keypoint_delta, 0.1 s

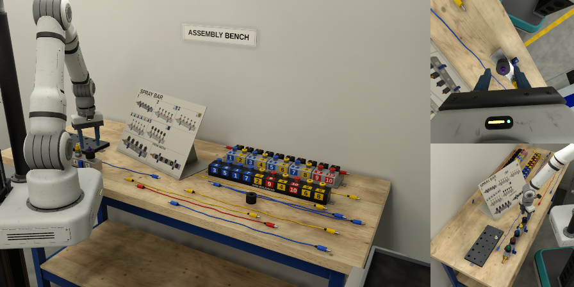R -482 623 1520, 0 100 -1, -86 0 -50, 50. Base. Camera 741, 1 38 93, 100 -1 0

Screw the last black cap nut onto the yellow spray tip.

R534457488494500508504500493 B500500500
